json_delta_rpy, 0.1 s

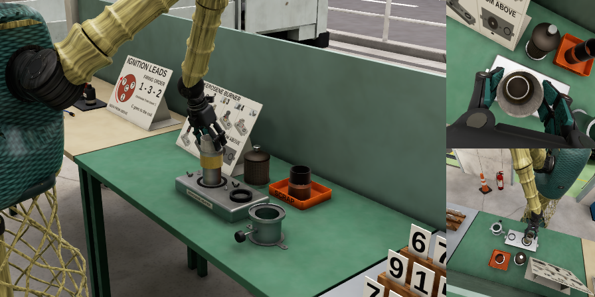R 628 -273 204, 38 -4 -92, -9 -100 1, 72. Base. Camera -748 -1468 909, 71 59 -37, 64 -77 0

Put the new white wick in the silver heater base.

{"arm": {"position": {"x": 0.0, "y": 0.0, "z": -14.7}, "grip": 0.56}}
